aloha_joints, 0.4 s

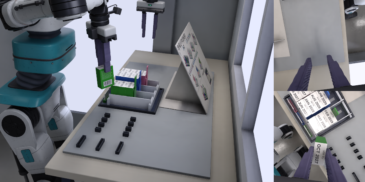R joints 110 38 -98 135 -81 78 49, 307 -98 187, 8 8 -99, 72 -69 0, 29. L joints 106 73 -98 107 97 -95 -59, 414 377 193, 0 0 -100, -100 7 0, 40. Torso joints 390. Base. Camera 584 -1228 632, -12 90 -42, 99 15 5
[1.843, 1.266, -1.707, 1.875, 1.686, -1.666, -1.032, 0.31, 1.915, 0.668, -1.705, 2.355, -1.407, 1.367, 0.856, 0.23, 0.390, 0.000, 0.000, 0.000]

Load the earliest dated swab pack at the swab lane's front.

[1.846, 1.265, -1.706, 1.874, 1.687, -1.669, -1.031, 0.31, 1.843, 0.527, -1.682, 2.285, -1.422, 1.312, 0.346, 0.22, 0.388, 0.000, 0.000, 0.000]
